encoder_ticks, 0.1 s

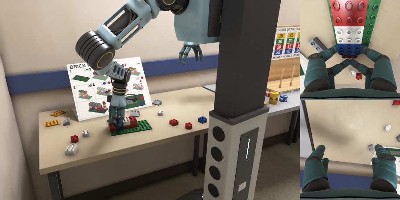R joints 42 54 -56 127 -115 100 153, 366 -187 256, 0 0 -100, 0 100 0, 112, tips 19 -66 131, 19 66 131, -19 66 131, -19 -66 131. L joints 1 59 -47 110 30 -71 33, 307 319 45, 6 18 -98, -96 27 -1, 41, tips 18 27 130, 19 -30 131, -19 -5 124, -19 6 124. Torso joints 813. Base. Camera -605 715 510, 79 -51 -35, -55 -84 -2
2526,2657,1414,3489,735,3182,3783,112,19,-66,131,19,66,131,-19,66,131,-19,-66,131,2058,2720,1509,3304,2392,1235,2428,41,18,27,130,19,-30,131,-19,-5,124,-19,6,124,813,0,0,2048

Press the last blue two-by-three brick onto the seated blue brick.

2529,2655,1415,3487,736,3185,3784,112,19,-66,131,19,66,131,-19,66,131,-19,-66,131,2061,2712,1505,3296,2385,1232,2428,26,18,7,125,19,1,121,-19,4,120,-19,-3,120,812,0,0,2048
